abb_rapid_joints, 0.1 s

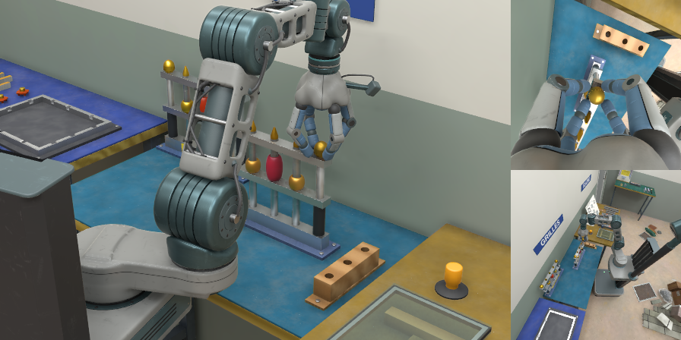R joints 77 -71 18 86 0 76 -146, 496 -200 1037, -1 0 -100, -77 64 1, 35, tips 0 -27 157, 27 0 158, 0 27 157, -27 0 158. Torso joints 582. Base. Camera -829 -721 1709, 80 40 -45, 45 -90 -1
MoveAbsJ [77.0,-71.4,17.9,86.0,0.1,76.5,-145.8], vmax, fine, tool0;
g_MoveTo 35.0;
Set_thumb [0.0,-26.7,157.0];
Set_index [26.8,0.0,157.6];
Set_middle [0.0,27.4,157.2];
Set_ring [-27.0,0.0,157.7];
Set_torso [582.0];
Set_base [0.0,0.0,0.0];

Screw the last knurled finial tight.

MoveAbsJ [78.6,-73.2,18.6,85.0,-0.1,76.4,-159.5], vmax, fine, tool0;
g_MoveTo 27.2;
Set_thumb [0.0,-22.7,158.0];
Set_index [21.8,0.0,157.6];
Set_middle [0.0,23.4,158.2];
Set_ring [-21.0,0.0,157.7];
Set_base [0.1,0.0,0.0];
